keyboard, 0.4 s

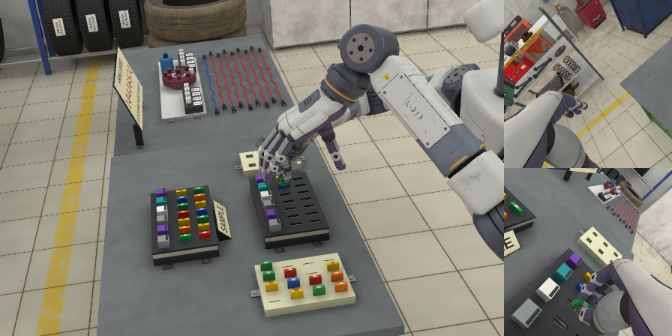R 11 965 1655, -1 100 2, -30 -3 95, 4, tips 15 37 124, 24 55 125, 6 56 125, -10 42 56, -22 42 51. L 38 556 985, 0 100 0, 100 0 3, 96, tips 15 12 123, 21 -106 124, 4 -106 125, -13 -107 122, -28 -104 102. Base. Camera 1922, -4 49 87, 100 8 0

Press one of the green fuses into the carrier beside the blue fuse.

R> f30 w10 e5 x4
